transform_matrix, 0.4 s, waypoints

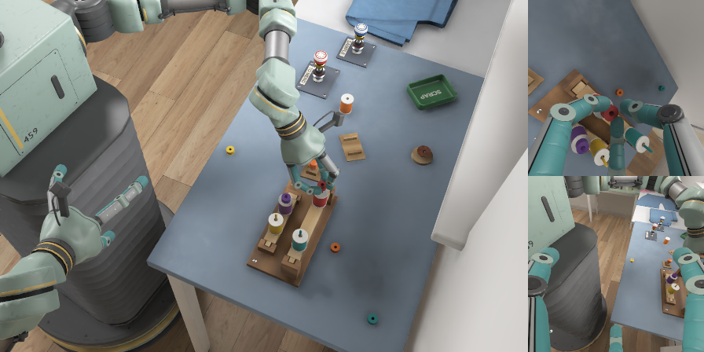R 355 -88 346, -32 84 -45, 91 14 -39, 142, tips 0 -82 147, 71 41 147, -71 41 147. L 601 254 152, 54 0 -84, 84 -1 54, 17, tips 0 14 145, 16 -7 146, -16 -7 146. Camera 844 -335 1184, -29 44 -85, 83 56 0
right matrix: 0.261 0.912 -0.317 0.355 0.529 0.140 0.837 -0.088 0.807 -0.386 -0.446 0.346; gripper: 0.142; thumb: 0.000 -0.082 0.147; index: 0.071 0.041 0.147; middle: -0.071 0.041 0.147
left matrix: 0.004 0.839 0.544 0.601 1.000 -0.005 0.001 0.254 0.003 0.544 -0.839 0.152; gripper: 0.017; thumb: 0.000 0.014 0.145; index: 0.016 -0.007 0.146; middle: -0.016 -0.007 0.146

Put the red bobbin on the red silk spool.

right matrix: 0.260 0.912 -0.317 0.355 0.529 0.140 0.837 -0.088 0.808 -0.385 -0.446 0.346
left matrix: 0.004 0.839 0.544 0.601 1.000 -0.006 0.001 0.254 0.004 0.544 -0.839 0.136; gripper: 0.002; index: 0.012 -0.007 0.144; middle: -0.011 -0.006 0.144
